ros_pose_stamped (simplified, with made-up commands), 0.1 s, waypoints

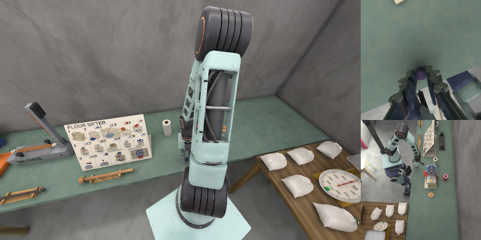R 250 -111 47, -14 8 -99, -50 -87 0, 19. Base. Camera -12 93 728, 59 -36 -73, -52 -85 0
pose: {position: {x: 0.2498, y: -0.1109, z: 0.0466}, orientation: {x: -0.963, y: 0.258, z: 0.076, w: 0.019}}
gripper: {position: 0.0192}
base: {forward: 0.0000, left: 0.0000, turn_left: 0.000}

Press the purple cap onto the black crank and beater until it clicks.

pose: {position: {x: 0.2705, y: -0.1358, z: 0.1174}, orientation: {x: -0.963, y: 0.258, z: 0.075, w: 0.022}}
gripper: {position: 0.0084}
base: {forward: 0.0001, left: 0.0003, turn_left: 0.000}
